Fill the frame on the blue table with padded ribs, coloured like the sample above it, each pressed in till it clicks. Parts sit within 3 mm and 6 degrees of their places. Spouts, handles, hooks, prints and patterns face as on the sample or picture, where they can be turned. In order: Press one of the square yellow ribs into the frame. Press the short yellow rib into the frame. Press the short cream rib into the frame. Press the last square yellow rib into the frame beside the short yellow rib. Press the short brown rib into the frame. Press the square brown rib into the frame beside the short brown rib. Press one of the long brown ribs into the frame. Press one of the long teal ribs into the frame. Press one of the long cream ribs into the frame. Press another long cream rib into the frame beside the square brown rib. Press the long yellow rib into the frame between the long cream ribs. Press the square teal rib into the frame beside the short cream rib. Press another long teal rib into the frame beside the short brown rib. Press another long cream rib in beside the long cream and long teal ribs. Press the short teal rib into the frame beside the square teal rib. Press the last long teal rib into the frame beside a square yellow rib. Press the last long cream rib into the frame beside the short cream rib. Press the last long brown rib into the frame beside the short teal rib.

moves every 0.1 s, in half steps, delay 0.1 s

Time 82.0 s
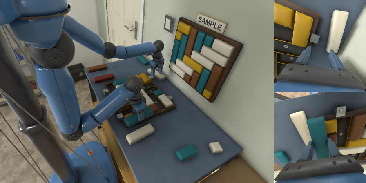C541 R512663389513599510450498587048e443642348 L545669494508599507579490560061e464610467

R477500587503502504500 L496504577505492496500
R480500573501502503500 L496504563503492495500
R486502549 L498500542503494495500
R493502526502502501500 L500500522
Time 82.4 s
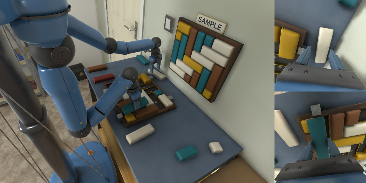C541 R506663409512599511451496587048e449642352 L544670512510599509575486565061e465606475

R497500510
R499498502 L500498500500498500500
hold
L500500500
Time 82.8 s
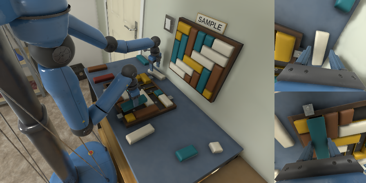C541 R505664412511599512452495588048e450642353 L544670514511599510574485566061e465605476

hold
hold
hold
L498500499
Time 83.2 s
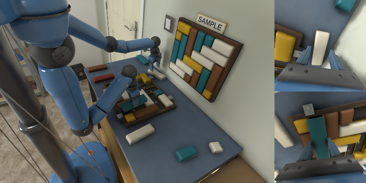C541 R506664412511599512452495588048e450642353 L544671514511599510574485566061e465605476

hold
hold
hold
R500506500499500502500 L503512504
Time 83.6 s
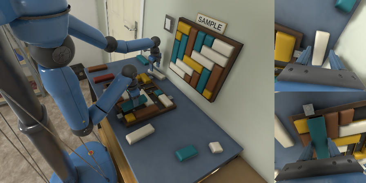C541 R506664412511599512452495588048e450642353 L544671514511599510574485566061e465605476

R500516500495500504500 L505526507
R502526501492500507500 L503536506
R502532501491498509500 L503540504
R502532501492498507500 L504528502
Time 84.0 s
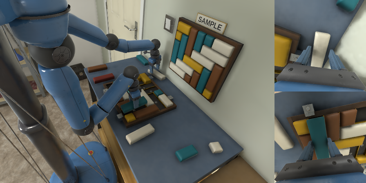C541 R506668412507599508452497588048e451642354 L545677515511599510574485566061e467602477

R502524501495500506500 L500514500502500501460
R500516500495502504500 L498506499502500501460
R498510499496500503510 L499500497501500498460
R498504499499500502508
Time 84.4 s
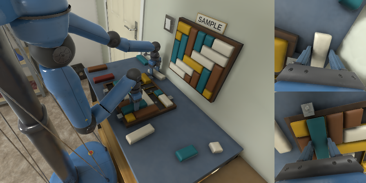C541 R506673412503600503452499588048e452642356 L545680516511599511574485566061e469598478

L498500499
R500500500 L500500500500500500460
L500500500500500500490
R500498500 L500500500500500500490
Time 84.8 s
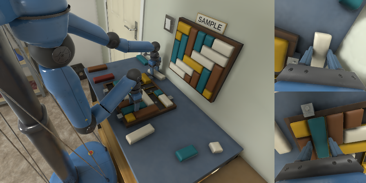C541 R506673412502600503452498588056e453642356 L545680515511599511574485566048e468600478

R500496500501500498466 L500500500500500500490
R500496500
R502496501
hold
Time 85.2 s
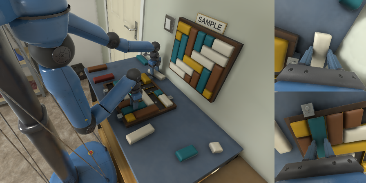C541 R506673412503600503452499588022e452642356 L545680515511599511574484566048e468600478

hold
hold
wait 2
R498506499 L500492500
R498514499 L500480500
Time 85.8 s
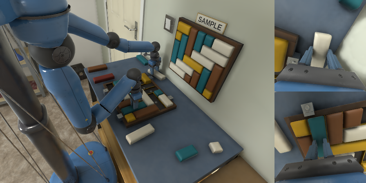C541 R506673412503600503452498588022e452642356 L545680515511599511574485566048e468600478

R496524498 L500464500
R496530498 L496452498
R495534497 L487450491499502502500
L478456482499504502500
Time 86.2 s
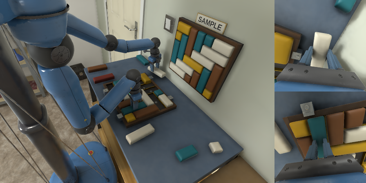C541 R506674412505600503452499588022e452642355 L543670514511599511574484565048e465606476

R496516498 L465472473500504500500
R500496500 L451484463500504500500
R500488500502500501500 L441492458499506502500
R503484495504500497500 L436496453499506502500
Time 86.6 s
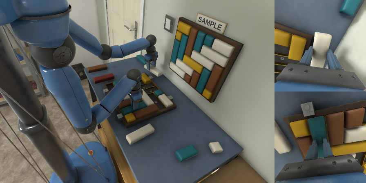C541 R507673412503600503452499588022e453642356 L535666508512599510576484563048e457616472

R512484481505500496500 L433498451500504500500
R527486466505500496540 L433500451500504500500
R545492449501502498540 L435500452500506500500
R560496437500502500540 L438502454500506500500
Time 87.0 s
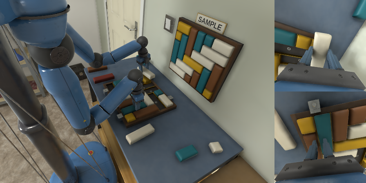C541 R511670407506600506452498588022e452642355 L521665498513599510578484560048e444628465

R567500431498502499540 L438504454499504502500
R569502428498502499540 L438502454499504502500
R568500425498502499531 L436500453500506500500
R567498424496502498500 L436500453500506500500
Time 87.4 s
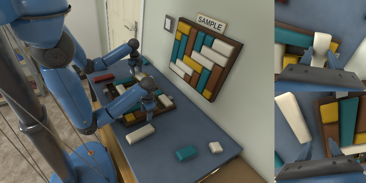C541 R526671391505600505454498589062e455642355 L507665488513599510581484557048e431635458

R567498424496502500500 L435500452500506500500
R568498425 L436500453
R570500426497502501500 L438502454499504502500
R570500426496502503500 L438502454499506502500
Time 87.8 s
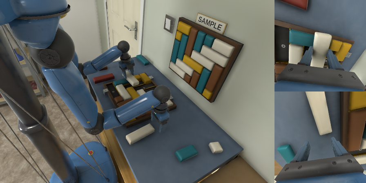C541 R542670373505600503455499589071e466640355 L491665476514599509583484553048e413641451

R568500425495502504500 L436500455500506500500
R568500425495502504500 L436500455500504500500
R568496425495502504500 L436504453500504500500
R565494428 L440506455500506500500
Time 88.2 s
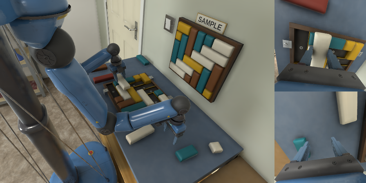C541 R555671358501600501456499590071e477637353 L479665467514599509585483551048e402642447

R558498436497502501500 L444506460500506500500
R551502445 L452506466499504502500
R535502464500502500500 L469506477499504502500
R519502481 L483504489
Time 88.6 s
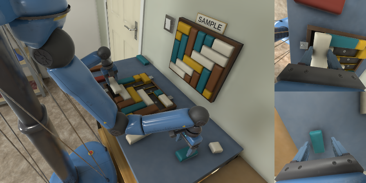C541 R568671344500600501458499591071e491631349 L467667458514599509587484547048e386641445

R508500493
R503498499498500499500 L498500499
hold
hold
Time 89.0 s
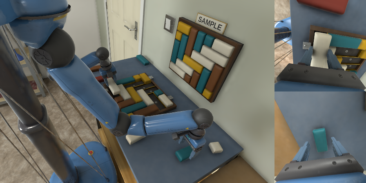C541 R569671343500600500458500591071e492631348 L466667458514599508587484547048e385641445

R498514499500502500500 L500506500
R498528499 L500514500501500498500
R498538499 L500520500
R497538501501502498500 L500524500
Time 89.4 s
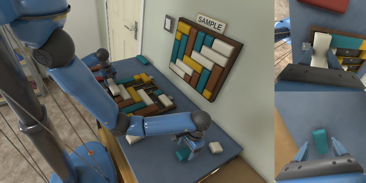C541 R569676343500600500459500591071e490632348 L466670458515599509587483547048e384641445

R497528501 L500522500
R500516500500500500460 L500516500
R500506500500500500460 L500510500
R500500500500500500460 L500508500500500500510
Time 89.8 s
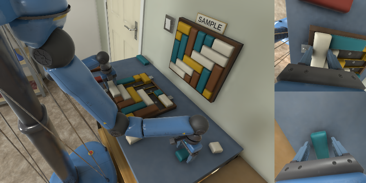C541 R569680343500600500459500591071e489632348 L466674458515599509587483547048e382641445

R500500500 L500504500500500500508
R500500500500500500460
R500500500500500500460
R500500500500500500490
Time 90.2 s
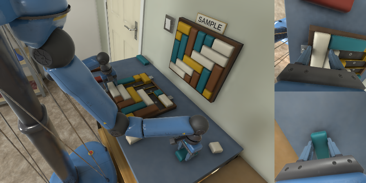C541 R569680343500600500459500591048e490632348 L466675458515599509587483547058e382641445

R500500500500500500490 L500498500
R500500500500500500490 L500494500
L500488500
L498482499500500500466
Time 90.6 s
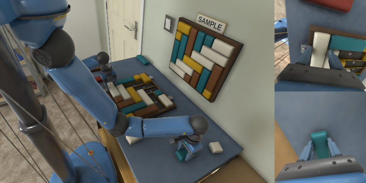C541 R569680343500600500459500591048e490632348 L466674458515599509587483547056e382641445

L501484498497500501500
L503492495496500503500
L506500489495500506500
L507504486493500510500
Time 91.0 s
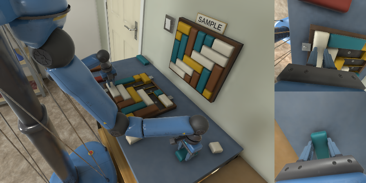C541 R569680343500600500459500591048e490632348 L467671457513599507587485547022e384641445

L508504484493500510500
L508502484493500510500
L506502489
L503502495496500503500
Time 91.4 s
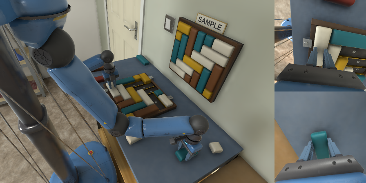C541 R569680343500600500459500591048e490632348 L469672454506600502588494547022e390642446

hold
hold
R498490499 L500508500
R498480499 L498516499
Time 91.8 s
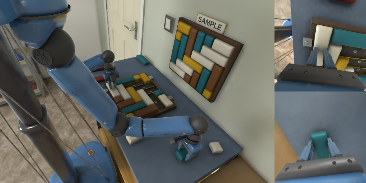C541 R569680343500600500459500591048e490632348 L469673453505600500588495547022e391642446

R499464502 L496522500
R500454504 L496528500
R496450516 L496532500
R491454534
